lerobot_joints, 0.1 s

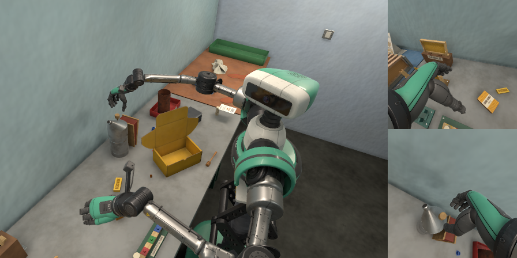R joints 92 28 -84 55 -117 65 -133, 706 -209 309, 5 7 -100, 97 -24 3, 50, tips 15 14 124, 21 80 125, 4 79 126, -13 79 122, -28 80 109. L joints 35 88 -27 110 82 -52 58, 506 361 338, 20 -48 -86, -92 -40 1, 96, tips 15 12 123, 21 -105 124, 4 -106 125, -13 -107 122, -29 -105 102. Torso joints 374. Base. Camera 210 807 1085, 7 -77 -63, -98 -18 10
{"right_j1.pos": 92.3, "right_j2.pos": 28.2, "right_j3.pos": -83.7, "right_j4.pos": 55.2, "right_j5.pos": -116.7, "right_j6.pos": 64.7, "right_j7.pos": -133.5, "right_grip.pos": 52, "right_thumb_x.pos": 15.1, "right_thumb_y.pos": 14.4, "right_thumb_z.pos": 124.3, "right_index_x.pos": 21.1, "right_index_y.pos": 79.7, "right_index_z.pos": 125.2, "right_middle_x.pos": 4.4, "right_middle_y.pos": 78.7, "right_middle_z.pos": 125.8, "right_ring_x.pos": -12.8, "right_ring_y.pos": 78.8, "right_ring_z.pos": 121.6, "right_little_x.pos": -27.8, "right_little_y.pos": 80.0, "right_little_z.pos": 109.4, "left_j1.pos": 35.4, "left_j2.pos": 87.8, "left_j3.pos": -26.5, "left_j4.pos": 109.9, "left_j5.pos": 81.7, "left_j6.pos": -52.2, "left_j7.pos": 57.8, "left_grip.pos": 100, "left_thumb_x.pos": 15.0, "left_thumb_y.pos": 12.4, "left_thumb_z.pos": 122.9, "left_index_x.pos": 20.6, "left_index_y.pos": -105.3, "left_index_z.pos": 124.2, "left_middle_x.pos": 3.9, "left_middle_y.pos": -106.1, "left_middle_z.pos": 125.5, "left_ring_x.pos": -12.8, "left_ring_y.pos": -106.8, "left_ring_z.pos": 122.1, "left_little_x.pos": -28.5, "left_little_y.pos": -104.7, "left_little_z.pos": 102.1, "t1.pos": 374.0, "forward.pos": 0.0, "left.pos": 0.0, "turn_left.pos": 0.0}

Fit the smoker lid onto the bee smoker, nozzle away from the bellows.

{"right_j1.pos": 95.1, "right_j2.pos": 35.1, "right_j3.pos": -83.4, "right_j4.pos": 65.5, "right_j5.pos": -116.1, "right_j6.pos": 70.4, "right_j7.pos": -132.2, "right_grip.pos": 53, "right_thumb_x.pos": 15.2, "right_thumb_y.pos": 14.2, "right_thumb_z.pos": 124.3, "right_index_x.pos": 20.5, "right_index_y.pos": 80.4, "right_index_z.pos": 125.5, "right_middle_x.pos": 4.4, "right_middle_y.pos": 79.1, "right_middle_z.pos": 125.8, "right_ring_x.pos": -12.8, "right_ring_y.pos": 79.2, "right_ring_z.pos": 121.5, "right_little_x.pos": -27.1, "right_little_y.pos": 81.3, "right_little_z.pos": 109.4, "left_j1.pos": 35.5, "left_j2.pos": 87.8, "left_j3.pos": -26.5, "left_j4.pos": 110.1, "left_j5.pos": 81.7, "left_j6.pos": -52.2, "left_j7.pos": 57.9, "left_grip.pos": 100, "left_thumb_x.pos": 14.8, "left_thumb_y.pos": 12.3, "left_thumb_z.pos": 122.9, "left_index_x.pos": 20.7, "left_index_y.pos": -105.0, "left_index_z.pos": 123.8, "left_middle_x.pos": 4.0, "left_middle_y.pos": -106.2, "left_middle_z.pos": 125.5, "left_ring_x.pos": -12.7, "left_ring_y.pos": -106.8, "left_ring_z.pos": 122.1, "left_little_x.pos": -28.1, "left_little_y.pos": -104.2, "left_little_z.pos": 103.0, "t1.pos": 374.0, "forward.pos": 0.0, "left.pos": -0.1, "turn_left.pos": 0.0}
